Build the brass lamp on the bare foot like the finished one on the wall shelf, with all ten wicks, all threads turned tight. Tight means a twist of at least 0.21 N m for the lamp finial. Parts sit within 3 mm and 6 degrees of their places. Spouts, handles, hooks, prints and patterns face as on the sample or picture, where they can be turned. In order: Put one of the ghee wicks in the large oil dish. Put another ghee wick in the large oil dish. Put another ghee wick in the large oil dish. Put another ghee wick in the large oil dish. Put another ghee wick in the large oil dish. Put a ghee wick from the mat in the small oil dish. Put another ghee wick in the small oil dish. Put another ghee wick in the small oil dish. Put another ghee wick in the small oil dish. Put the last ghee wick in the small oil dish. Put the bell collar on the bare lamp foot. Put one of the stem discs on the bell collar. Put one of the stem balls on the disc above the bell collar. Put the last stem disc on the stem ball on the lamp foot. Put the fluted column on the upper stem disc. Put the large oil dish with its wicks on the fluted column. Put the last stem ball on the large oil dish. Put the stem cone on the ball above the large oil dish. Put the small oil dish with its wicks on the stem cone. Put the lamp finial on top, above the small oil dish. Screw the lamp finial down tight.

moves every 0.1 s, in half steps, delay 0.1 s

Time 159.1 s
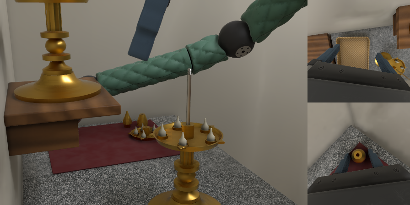C516 R411607537436574520529500596052e567526533 L495514352467593487498513599110e603503280

R504494499500500500460
hold
hold
R507484496
R513466491500498500500
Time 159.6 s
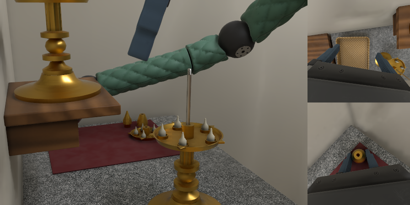C516 R411607537436574519529500596040e567526533 L495514352467593487498513599110e603503280

R526446480500494500500
R546436464500490500500
R565434446500486502500e549512552
R576440437500482502500
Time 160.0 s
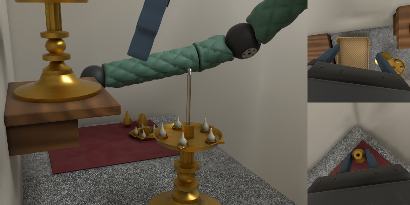C516 R417597531435575516524500597040e575528541 L495514352467593487498513599110e603503280

R579444431500482500500
R577446431500482500500
R579446431500482500500
R579446431500480500500
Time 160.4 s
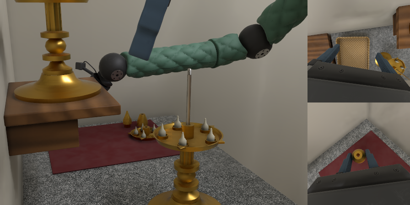C516 R433586517433574508512500599040e588530554 L495514352467593487498513599110e604503280

R579444431500480500500
R579444431500482500500e527490534
R581446432500482500500
R581446432500482500500
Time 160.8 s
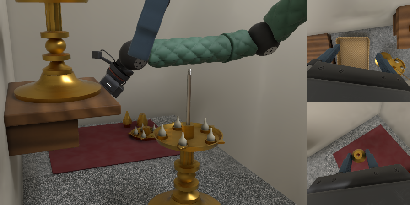C516 R449575504433574500499499600040e597529563 L495514352467593487498513599110e603503280

R580446427498480500500
R578446427498480500500
R575442422500480500500
R569444423500482500500
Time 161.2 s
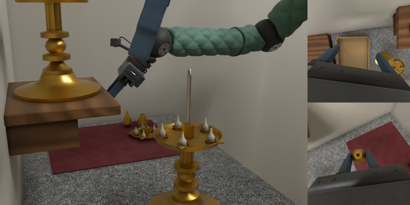C516 R465565489434574490485500599040e603526570 L495514352467593487498513599110e603503280

R566440418500482500500
R560442416500482500500e483498494
R558440411500482500500e476498488
R555440413500482500500
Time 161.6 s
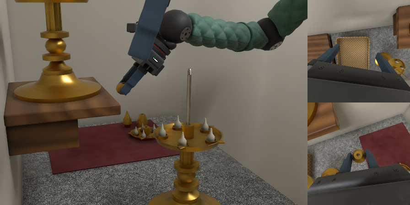C516 R478554473436574482473500596040e604525572 L495514352467593487498513599110e603504280

R558438411500480500500
R558440411500480500500
R555440413500482500500
R556440409500482500500
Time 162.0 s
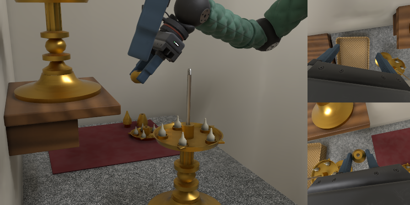C516 R490542455439574474460500592040e599525569 L495514352467593487498513599110e603503280

R556438411500482502500
R558440411498482500500
R557444413498482500500
R558452416500484500500
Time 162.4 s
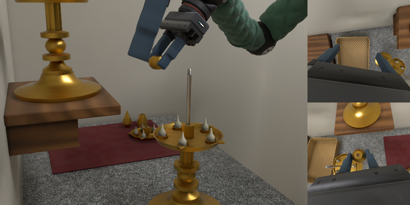C516 R501530437442574466449500586040e593528561 L495514352467593487498513599110e603503280

R559462420500488500500
R552478433500492500500
R544490449
R532496465
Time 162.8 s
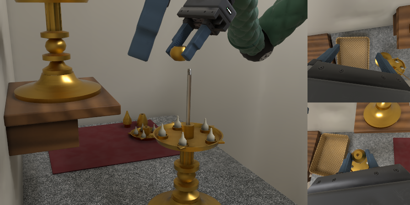C516 R512524421445574462442500582040e588532551 L495514352467593487498513599110e603503280

R519496482
hold
R504498499
hold
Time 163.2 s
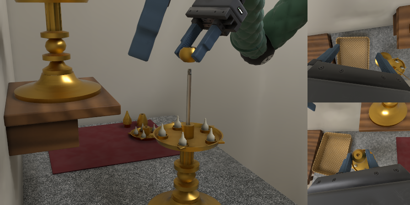C516 R515524418445574461442500582040e587534546 L495514352467593487498513599110e603503280

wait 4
R503498503
hold
hold
hold
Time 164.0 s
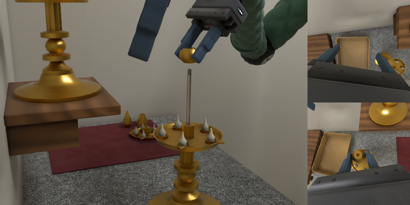C516 R515525418445574461442500582040e587534547 L495514352467593487498513599110e603503280

R502498500
R504504501
R504508501500500502500
R504508499
R504508499e496498501
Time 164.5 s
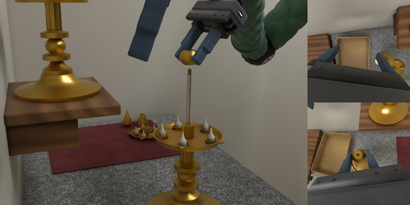C516 R515526418445574461442500582040e588535547 L495514352467593487498513599110e603503280

R504506501e496498501
R502506500
R502506500
R502504500
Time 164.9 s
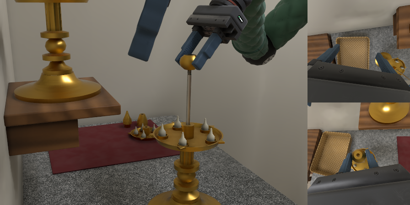C516 R515528418445574461442500582040e589535548 L495514352467593487498513599110e603504280

hold
hold
R504514501
R502534499
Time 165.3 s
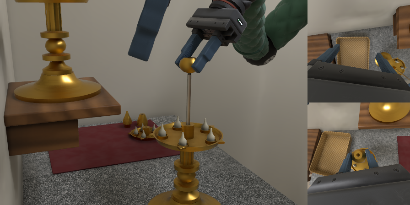C516 R515529418445574461442500582040e590535548 L495514352467593487498513599110e603504280

R502556499
R504572501
R504578501
R504570501
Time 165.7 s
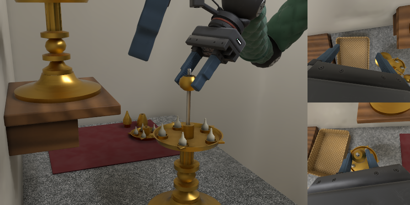C516 R515541418445574461442500582040e595537549 L495514352467593487498513599110e603504280

R502556500
R502544500
R502528500
R504520501
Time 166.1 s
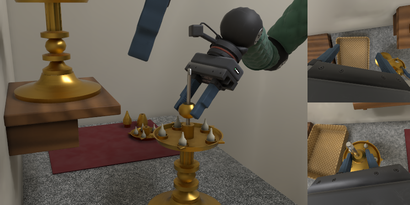C516 R515554418445574461442500582040e600540550 L495514352467593487498513599110e603504280

R504508499
hold
hold
R502496500
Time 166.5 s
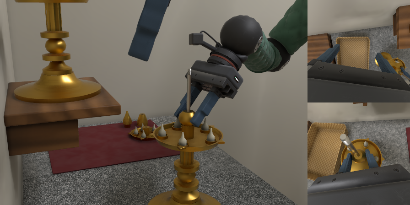C516 R515557418445574461442500582040e602541550 L495514352467593487498513599110e603504280

R502498500500500500513
hold
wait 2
R504494501
R513482507
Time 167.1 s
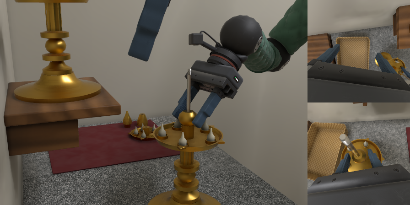C516 R515557418445574461442500582053e602541550 L495514352467593487498513599110e603504280

R526468521
R536460544500504500500e508478541
R542460569500508500500
R537478590500514500500
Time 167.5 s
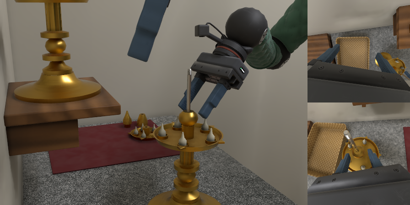C516 R519552423445574462443500582053e603538555 L495515352467593487498513599110e603504280

R529500604500518500500
R522516611500522500500
R517520612500522500500
R516522609502522500500
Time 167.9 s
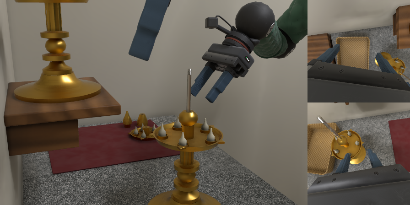C516 R525550443441574468453500588053e615531571 L495514352467593487498513599110e603504280

R516522607502522500500e552452565
R519522606500522500500e552448563
R518520608500522500500e551446558
R518520608500522500500e550446554
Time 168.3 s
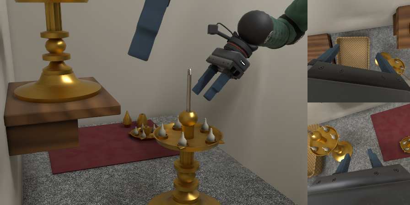C516 R528556466436574478468500595053e628520586 L495514352467593487498513599110e603504280

R516520607502522500500e547444551
R514522609502524500500e543446544
R507522609502524500500e537446540
R494524606500524500500e528456530
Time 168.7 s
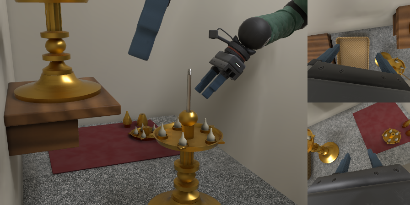C516 R531560489434574489483500599053e639507598 L495514352467593487498513599110e603503280

R478524604500524500500e517468521
R460524599502524500500e506484510
R448522592502524500500e496500501
R438522590502524500500
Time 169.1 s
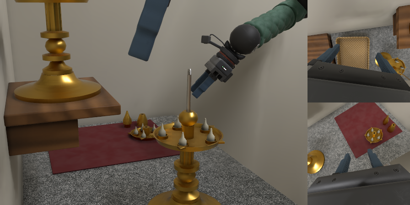C516 R527566511433574500500500600053e644498604 L495514352467593487498513599110e603504280

R436522583500522500500
R431522584500522500500
R432520582500522500500e473524483
R433522584502522500500e470526480
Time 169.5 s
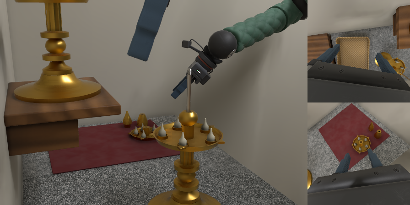C516 R513571529434574511516500599053e643500603 L495514352467593487498513599110e603504280

R433520584502522500500e469530478
R434522582500522500500e467534475
R434522580500522500500e464538472
R440532574500520500500e465542466
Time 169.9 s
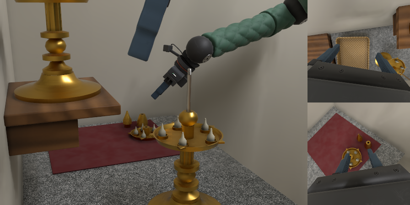C516 R498577547437575521532500595053e638505600 L495514352467593487498513599110e603504280

R449544563502518500500e467548461
R466552543501512502500e475548461
R484554523500506502500e482544465
R496544509e487536470
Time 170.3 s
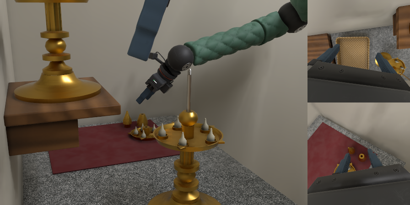C516 R487586560440574529543500590053e633512594 L495514352467593487498513599110e603503280

R501528502502502500500e489526479
R505514497e489516485
R505502497500500500500e490510489
hold
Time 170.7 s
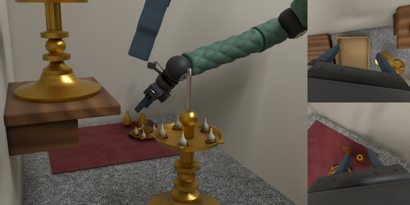C516 R486594561440574530544500590053e632517591 L495514352467593487498513599110e603504280

hold
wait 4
R500494498
hold
R502496499
